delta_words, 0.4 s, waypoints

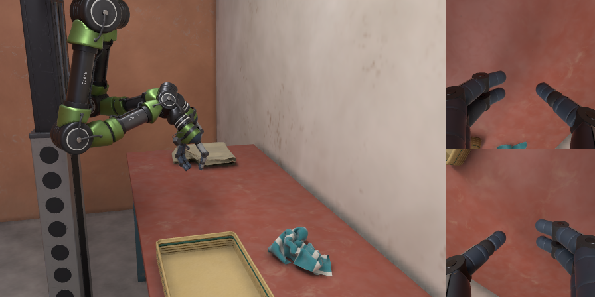R -104 509 1545, 14 99 1, -90 12 42, 36, tips 0 -27 146, 12 26 146, -12 26 147. L -131 508 1822, 13 99 1, 81 -12 58, 36, tips 0 27 146, 12 -26 146, -12 -26 147. Base. Camera 1539, 0 28 96, 100 0 0

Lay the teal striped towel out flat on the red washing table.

R right 0 tipaway 0 open 1t500500500i500500500m500500500 L right 0t500500500i500500500m500500500 B556391487
